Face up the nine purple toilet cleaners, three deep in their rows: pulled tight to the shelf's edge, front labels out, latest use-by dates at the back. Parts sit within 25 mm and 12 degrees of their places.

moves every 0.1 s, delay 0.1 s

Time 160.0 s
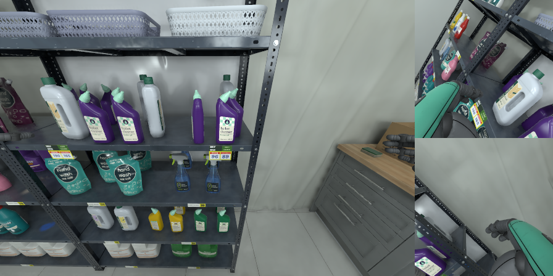C527 R597539310422526556558501581096t515483620i521611622m504612623r487612619l472609599e597600225 L371538331511525596599501488096t515517620i521393624m504388623r487388619l472391599e396597234

B503521500
B503525500
B503528500
B504530500
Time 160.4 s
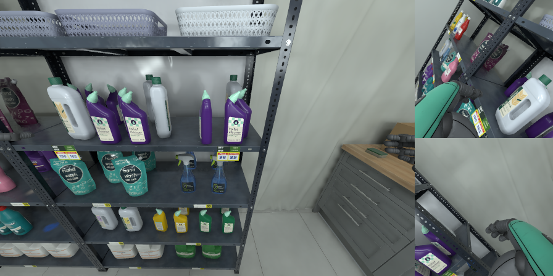C527 R597539310422526556558501581096t515483620i521611622m504612623r487612619l472609599e597600225 L371538331511525596599501488096t515517620i521393624m504388623r487388619l472391599e396597234

B505533500
B505536500
B505539500
B506541500
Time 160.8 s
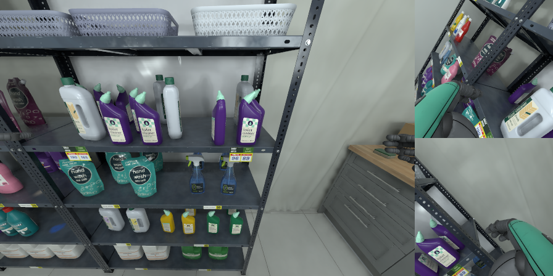C527 R597539310422526556558500581096t515483620i521611622m504612623r487612619l472609599e597600225 L371538331511525596599501488096t515517620i521393624m504388623r487388619l472391599e396597235

B506544500
B506546500
B506548500
B507550500
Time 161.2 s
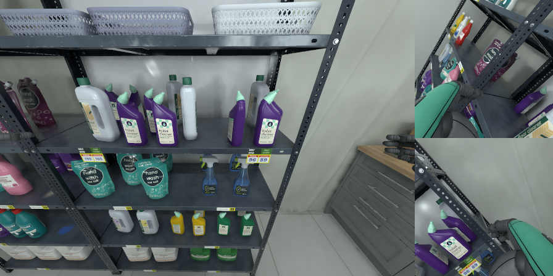C527 R597539310422526556558500581096t515483620i521611622m504612623r487612619l472609599e597600225 L371538331511525596599501488096t515517620i521393624m504388623r487388619l472391599e396597234

B507552501
B508554501
B508556500
B508558499
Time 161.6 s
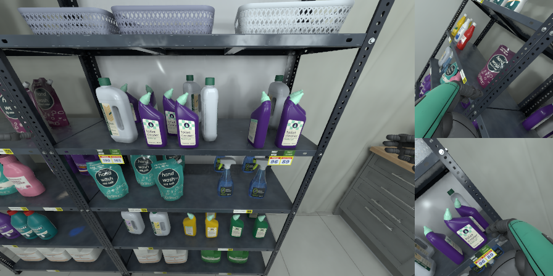C527 R597539310422526556558500581096t515483620i521611622m504612623r487612619l472609599e597600225 L371538331511525596599501488096t515517620i521393624m504388623r487388619l472391599e396597235

B508559500
B508560500
B508561500
B508562500
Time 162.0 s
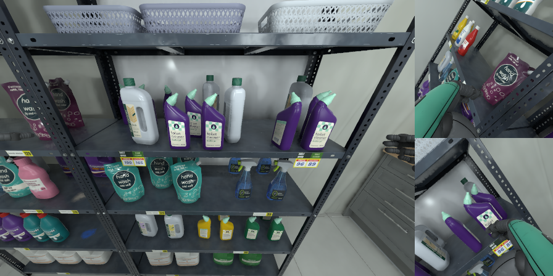C527 R597539310422526556558500581096t515483620i521611622m504612623r487612619l472609599e597600225 L371538331512525596599500488096t515517620i521393624m504388623r487388619l472391599e397597234

B509563501
B509564500
B509565500
B508565500
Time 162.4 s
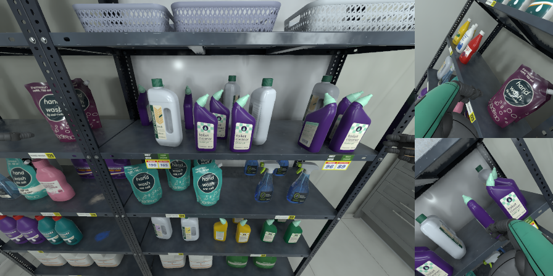C527 R597539310422526556558500581096t515483620i521611622m504612623r487612619l472609599e597600225 L371538331512525596599501488096t515517620i521393623m504388623r487388619l472391599e396597235

B508565500
B509565500
B509565500
B509565500
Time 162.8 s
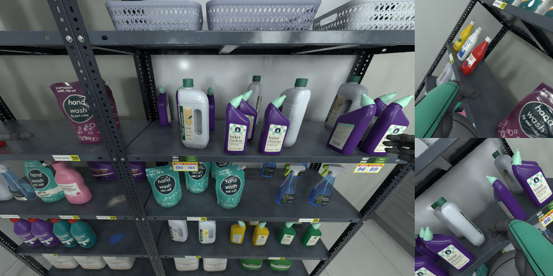C527 R597539310422526556558500581096t515483620i521611622m504612623r487612619l472609599e597600225 L371538331512525596599500488096t515517620i521393623m504388623r487388619l472391599e397597235

B509565500
B509565500
Li500497498 B508564500
Li500497498 B508562500
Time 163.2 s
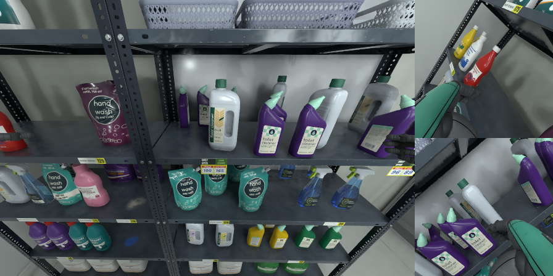C527 R597539310422526556558500581096t515483620i521611622m504612623r487612619l472609599e597600225 L371538331512525596599500488096t515517620i521392623m504388623r487388619l472391599e397597234

B508561501
B508560501
B508559500
B508558500
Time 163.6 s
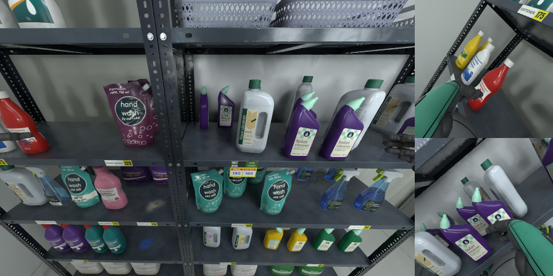C527 R597539310422526556558500581096t515483620i521611622m504612623r487612619l472609599e597600225 L371538331512525596599500488096t515517620i521393624m504388623r487388619l472391599e397597234

B508557500
B508555500
B507552500
B507550500
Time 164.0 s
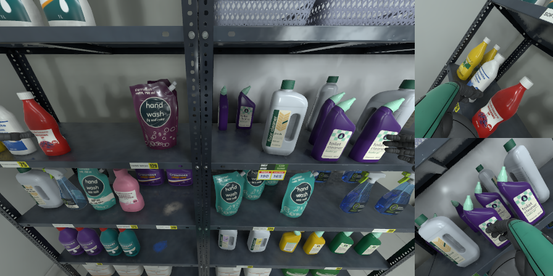C527 R597539310422526556558500581096t515483620i521611622m504612623r487612619l472609599e598600225 L371538331512525596599500488096t515517620i521393624m504388623r487388619l472391599e397597234

B507549500
B506547500
B506544500
B506542500
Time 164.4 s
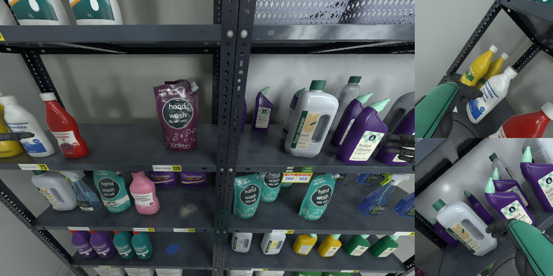C527 R597539310422526556558500581096t515483620i521611622m504612623r487612619l472609599e597600225 L371538331512525596599500488096t515517620i521393624m504388623r487388619l472391599e397597234

B505539500
B505536500
B505534500
B504532500
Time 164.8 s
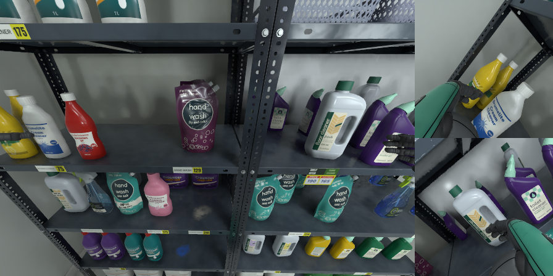C527 R597539310422526556558500581096t515483620i521611622m504612623r487612619l472609599e598600225 L371538331512525596599500488096t515517620i521393624m504388623r487388619l472391599e397597234

B503528500
B503525500
B503522500
B503520500
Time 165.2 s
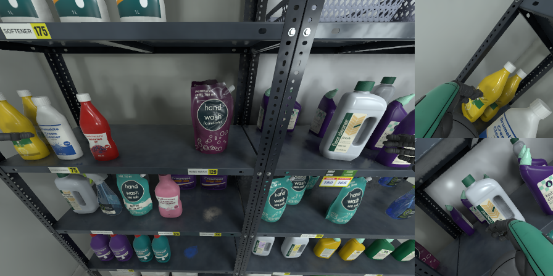C527 R597539310422526556558500581096t515483620i521611622m504612623r487612619l472609599e598600225 L371538331512525596599500488096t515517620i521393624m504388623r487388619l472391599e397597234

B503516500
B502513500
B501510500
B501507500
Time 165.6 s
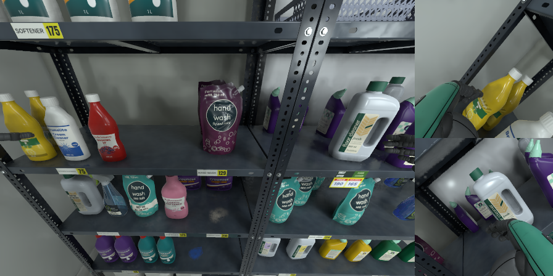C527 R597539310422526556558500581096t515483620i521611622m504612623r487612619l472609599e598600225 L371538331512525596599500488096t515517620i521393624m504388623r487388619l472391599e397597234

hold
hold
hold
hold
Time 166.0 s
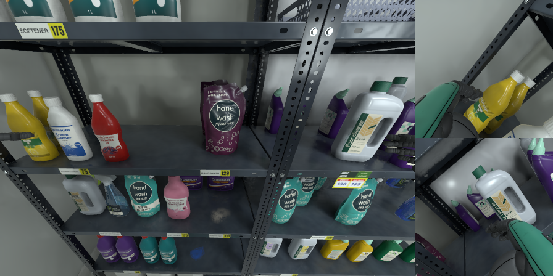C527 R597539310422526556558500581096t515483620i521611622m504612623r487612619l472609599e598600225 L371538331512525596599500488096t515517620i521393624m504388623r487388619l472391599e397597234

hold
hold
R502504506500504500500 L502500498500504500500
R506509514500509500500 L506500496500508500500
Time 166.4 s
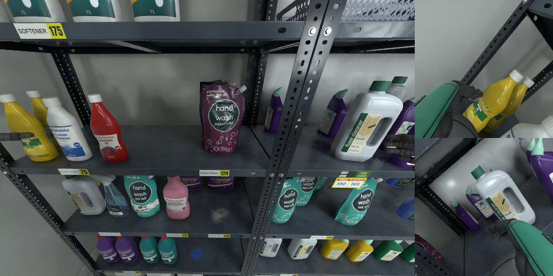C527 R597539310422526556558500581096t515483620i521611622m504612623r487612619l472609599e597600225 L371538331512525596599500488096t515517620i521393624m504388623r487388619l472391599e397597234

R509513521500513500500 L511500493500512500500
R510514525499516499500 L514499491500515500500
R511515528499518499500 L515499490500516500500
R511515529499519500500 L517500489500517500500
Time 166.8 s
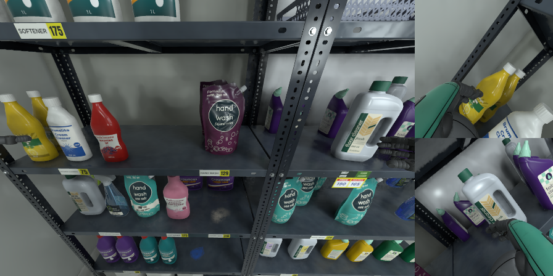C527 R601544318433527569571500570096t515483620i521611622m504612623r487612619l472609599e595602224 L376538328527525593596500472096t515517620i521393624m504388623r487388619l472391599e398599232

R510513529500519500500 L519500488500517500500
R508511528500519500500 L520500488500517500500
R506510525500518500500 L520499488500517500500
R503507522500516500500 L520499488499518499500
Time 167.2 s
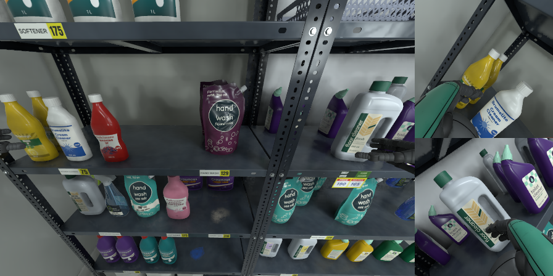C527 R606550331453527584588500548096t515483620i521611622m504612623r487612619l472609599e593603226 L385538323549526583586501449096t515517620i521393624m504388623r487388619l472391599e400600230

R500505518500514500500 L520500488499518500500
R497503516500513500500 L521500488500517500500
R493502514501512500500 L519499488500516500500
R491502513501511500500 L517498490500514500500
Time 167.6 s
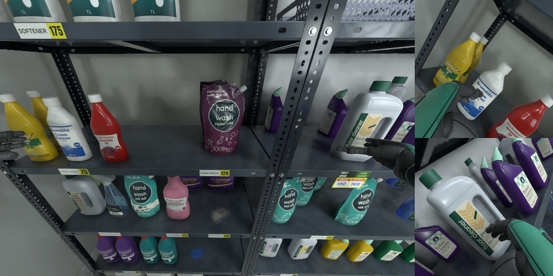C527 R607552339472527592596500529096t515483620i521611622m504612623r487612619l472609599e591605233 L395538317568526568571500429096t515517620i521393624m504388623r487388619l472391599e400600230

R486502512500510500500 L514498492500511500500
R482502511500509500500 L510498494500509500500e497497499
R479501511500507500500 L505498497
R476500512500505500500
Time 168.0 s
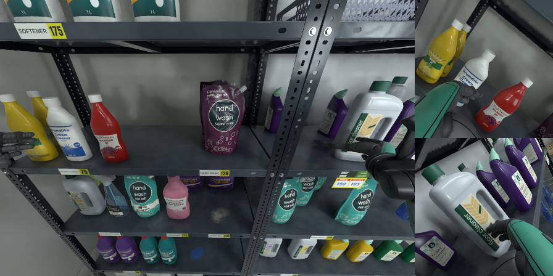C527 R602553345487526596599500514096t515483620i521611622m504612623r487612619l472609599e586606240 L401537313579526555557500418096t515517620i521393624m504388623r487388619l472391599e400600230

R475500516501503500500e493500520
R477501521e494498521 L500500500
R483502529500499500500e495496523 Li500496498
R489502536500497500500e496493524
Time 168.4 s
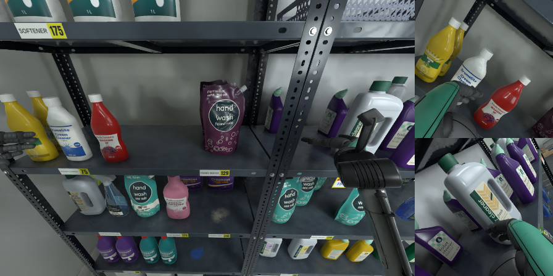C527 R592553352492525596600500508096t515483620i521611622m504612623r487612619l472609599e583606249 L402537312580526554556500417096t515517620i521393624m504388623r487388619l472391599e399599230

R495502539501496500500e498492522
R501502538501496500500e500491521
R507502536500496500500e502490519
R512502534500496500500e504489517
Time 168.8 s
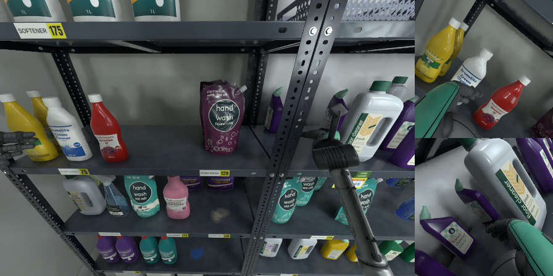C527 R589554367488525596599500513096t515483620i521611622m504612623r487612619l472609599e581603259 L402537312580526554556500417096t515517620i521393624m504388623r487388619l472391599e399600230

R516502532e505489516
R519503530500499501500
R520503530500501501500
R521502530500503500500
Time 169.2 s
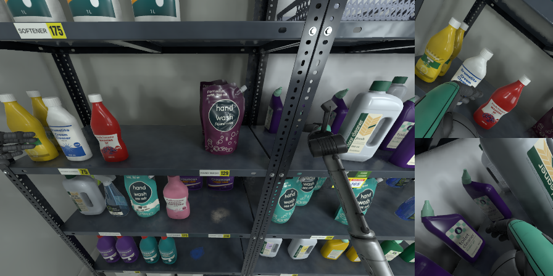C527 R594555382484525595599500517096t515483620i521611622m504612623r487612619l472609599e583598266 L402537312580526554556500417096t515517620i521393624m504388623r487388619l472391599e399600230

R520502531499506500500
R519503530499507500500
R516503526499507500500
R513502520500506500500e497486516
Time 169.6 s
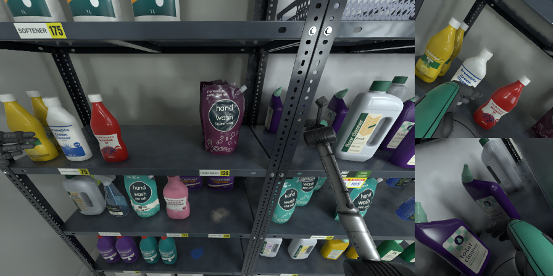C527 R603557395490526596599500510096t515483620i521611622m504612623r487612619l472609599e581592276 L402537312580526554556500417096t515517620i521393624m504388623r487388619l472391599e399599230

R508500511
hold
hold
hold
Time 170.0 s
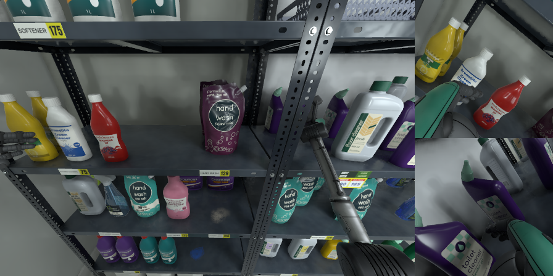C527 R606557401495526596600500505096t515483620i521611622m504612623r487612619l472609599e580588280 L402537312580526554556500417096t515517620i521393624m504388623r487388619l472391599e399600230

hold
hold
R500500501 L501500501
R501500501
L501500500
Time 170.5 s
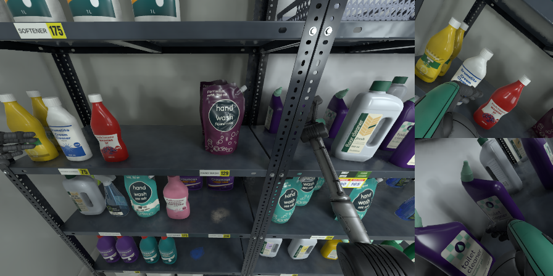C527 R606557401495526596600500505096t515483620i521611622m504612623r487612619l472609599e580588280 L402537313580526554556500417096t515517620i521393624m504388623r487388619l472391599e399600230

hold
hold
R502500504500504500500
R504500509500507500500
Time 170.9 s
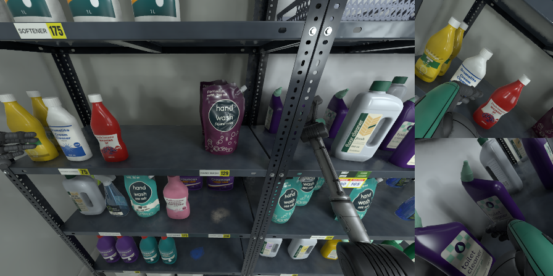C527 R607557401496526597600500504096t515483620i521611622m504612623r487612619l472609599e580588280 L402537313580526554556500417096t515517620i521393624m504388623r487388619l472391599e399600230

R504500514500509500500
R504499517500509500500
R503499521500507501500
R503499523500505501500
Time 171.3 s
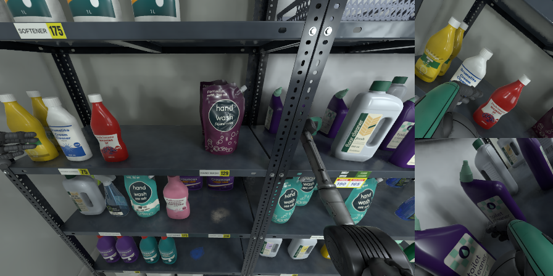C527 R609557407508526596600500492096t515483620i521611622m504612623r487612619l472609599e576583286 L402537313580526554556500417096t515517620i521393624m504388623r487388619l472391599e399600230

R502500520
R502500515
R501500508
hold
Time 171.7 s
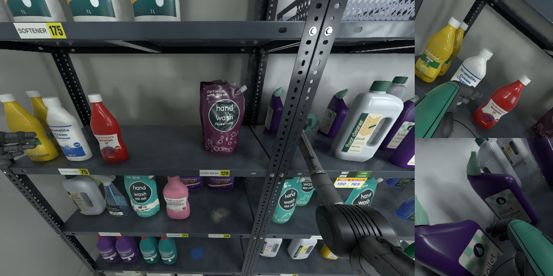C527 R610557415511526596599500489096t515483620i521611622m504612623r487612619l472609599e572575293 L402537313580526554556500417096t515517620i521393624m504388623r487388619l472391599e399600230

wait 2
R500499500t500503502i500496502m500496502r500497502l500494504
R501499501t500508504i500491504m500490502r500491503l500490506
R501500502t500512504i500487504m500487502r500488502l500488507
R500500502500500499500t500513502i500489502m500488501r500488501
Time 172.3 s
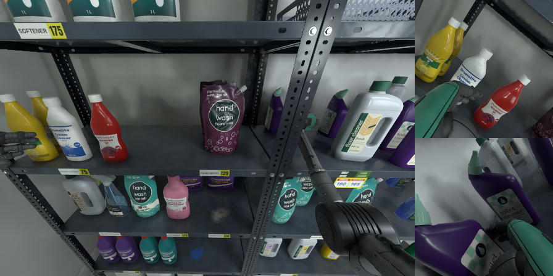C527 R610557416511526596599500489096t515485622i521607623m504607625r487609621l472604603e572574293 L402537313580526554556500417096t515517620i521393624m504388623r487388619l472391599e399600230

Ri500490500m500489500r500489500l500493503
Ri500490500m500489500r500488500l500496502
Rt499500500i500501500m499500500r500495500l500497501
Rt500513502i500498501m500499500r500499500
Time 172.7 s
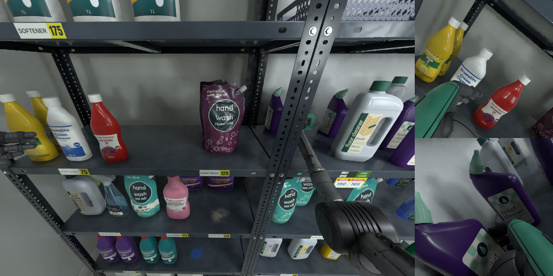C527 R610557416511526596599500489082t516496624i521593625m504594625r487594621l472594608e572573294 L402537313580526554556500417096t515517620i521393624m504388623r487388619l472391599e399600230

Rt501527501i500494501m500498500r500499500
Rt501534500i500485501m500493500r501496500
Rt501530500m500491500r501494501
Rt501529499i500484501m500490500r501493501l500499501
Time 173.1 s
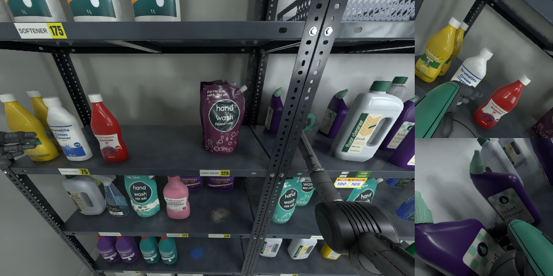C527 R610557416511526596599499489079t516500625i521594626m504594625r487594621l472593608e572573294 L402537313580526554556500417096t515517620i521393624m504388623r487388619l472391599e400600230

hold
Rt500529499r500495500
Rr500495500
R501498499 L505503500500502500500
R501495499 L514510502500505500500
R500491495500499501500 L524515503500509500500
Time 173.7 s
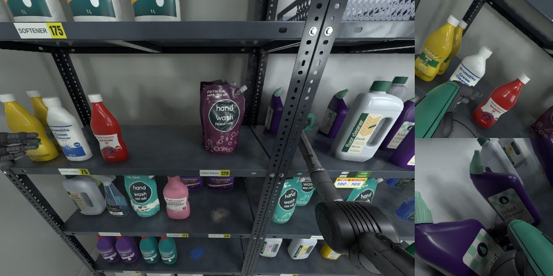C527 R610557416511526596599499489078t515500625i521593626m504593625r487593622l472591608e572573294 L404538313581526553555500416096t515517620i521393623m504388623r487388619l472391599e400600230

R497488485500496500500 L535516504499514500500
R493488474500493500500 L542515505499517500500
R489488465501490500500e514529476 L544514505500518500500
R487488462501489500500t503529499r501494500e516529472 L545511504500519500500
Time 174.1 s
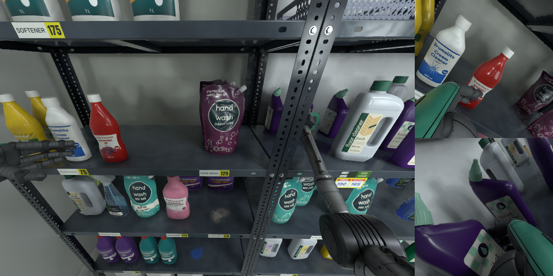C528 R608554409504527596600500496078t514500625i521593626m504594626r487594622l472591608e574579290 L419545314590526534536499407096t515517620i521393623m504388623r487388619l472391599e404603229

R484490462500489500500e515525473 L546509504500519500500
R483493464500489499500 L547508505500518500500
R481495465500489499500 L549506505500518500500
R482498465500489500500 L551504503500518500500
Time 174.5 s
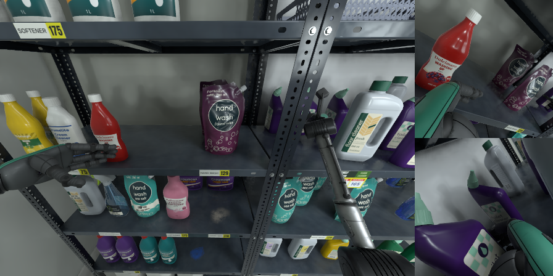C527 R601551393489527596599500511078t514500625i521593626m504594626r487594621l472591608e580590279 L440549316596526508509500400096t515517620i521392623m504388623r487388619l472391599e405603233

R482501463501488500500t504529499 L552502500500517500500
R483503461501487500500e515516465 L553499498500516499500
R485505459500487500500e517514462 L554497497500515499500
R488505458500486500500e517511460 L554496496500513499500
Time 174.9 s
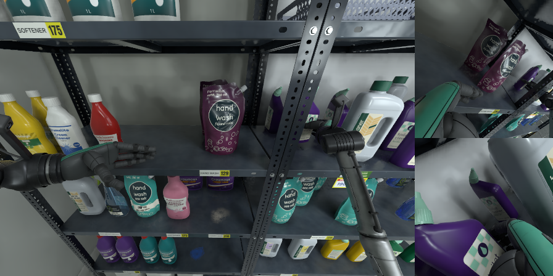C527 R593552377473526593596500528078t515500625i521593626m504594626r487593621l472591608e584598265 L463550315595526484483500401096t515517620i521392623m504388623r487388619l472391599e404602241

R491505458500485500500e517509458 L553496495500512500500
R493502458500485500500e517505457 L552494494500510499500
R494500457500485500500e516502456 L550494494500507499500e514499526
R495497454500484500500e515499454 L549494494500505500500e517499526
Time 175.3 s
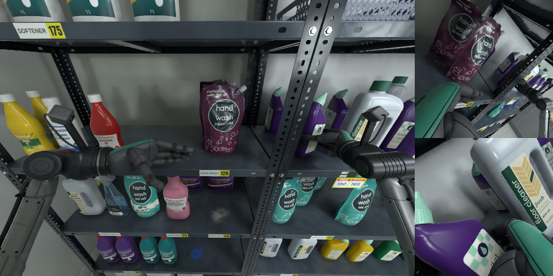C527 R588555359454527585588500547078t515500625i521593626m504594626r487593621l472591608e591602248 L485548312591525467466500406096t515517620i521392623m504388623r487388619l472391599e406601253

R496495450500482500500e513497453 L549494495500504500500e518498527
R497492448501481500500e510496454 L550493495500504499500e521497528
R497490447501481500500e505496460 L551493496500503499500e525497528
R497487448500480500500 L552494497500503500500e529496528
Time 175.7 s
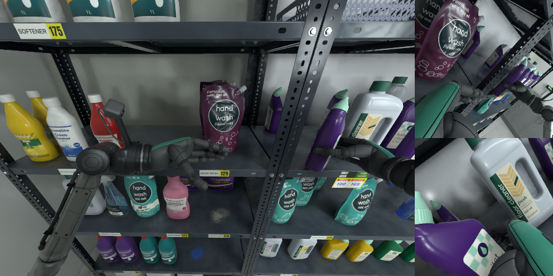C527 R586553338434526571573500568078t515500625i521593626m504594626r487593621l472591608e596601229 L506545309588524460459500409096t515517620i521392623m504388623r487388619l472391599e414600264

R497484449500480500500 L553494497500503500500
R497483449501480500500 L554494497500502500500
R497482449501480501500 L554494497500502500500e530489525
R498480452500481501500 L554494497500502500500e520479529
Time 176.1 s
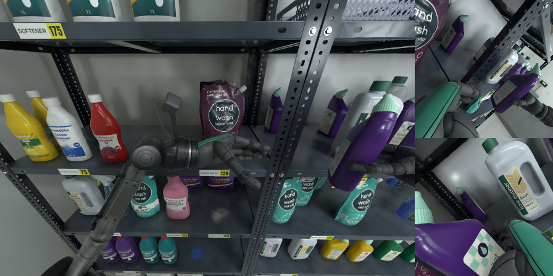C527 R584547316417527550551500586078t515500625i521593626m504594626r487593621l472591608e596600218 L529543307586524456454500411096t515517620i521392623m504388623r487388619l472391599e428598275

R498479456500482500500 L553495498500502501500e513471533
R498481462500484500500 L551495499e511466533
R498487469500487500500 L547495500500500500500e511465530
R499491479500491500500 L541495500500501500500e512466525
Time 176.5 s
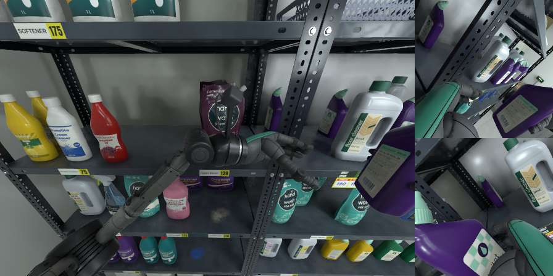C527 R582540298408527529530500595078t515500625i521593626m504594626r487593621l472591608e597599218 L552541306584525452451499413096t515517620i521392623m504388623r487388619l472391599e435587289

R500495489 L533497499e512472518
L522498500501500500500e509481511
L509498500e504491505
L501499501
